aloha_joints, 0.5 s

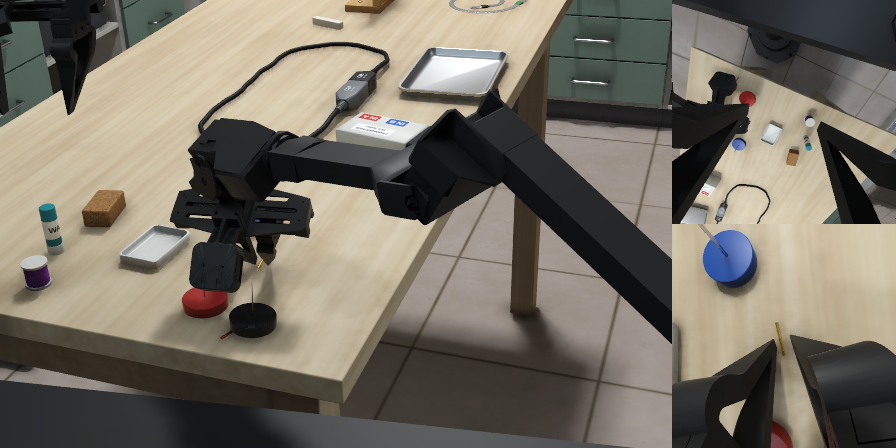R joints 58 61 39 -24 66 -115, 458 30 814, 44 1 -90, 0 -100 0, 14. L joints 49 4 83 3 93 49, 301 175 1068, -3 -3 -100, 0 100 -3, 66. Camera -465 -301 1393, 85 22 -48, 22 -97 -5
[0.859, 0.071, 1.445, 0.050, 1.623, 0.861, 1.00, 1.019, 1.069, 0.689, -0.423, 1.159, -1.999, 0.22]

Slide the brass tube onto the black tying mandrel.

[0.859, 0.071, 1.445, 0.050, 1.623, 0.861, 1.00, 1.021, 1.081, 0.674, -0.435, 1.155, -1.991, 0.22]
